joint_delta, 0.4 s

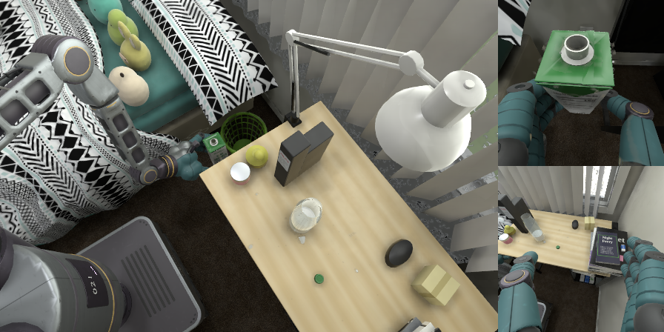R joints 33 -4 -26 128 69 44 -40, 516 -558 1088, 80 16 -57, 20 -98 1, 202, tips 0 -119 232, 37 116 235, 0 116 235, -37 116 235. L joints 32 84 3 105 -14 -62 61, 709 247 464, 79 -2 -61, 0 -100 3, 61, tips 0 44 232, 37 -39 234, 0 -45 234, -37 -47 235. Torso joints 19. Camera 537 -259 1778, 18 28 -94, 84 -55 0

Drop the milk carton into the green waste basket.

R501501499499500503500500i500500500m500500500r500500500 L454625518300625448432485t500484496i500506499m500510498r500509498
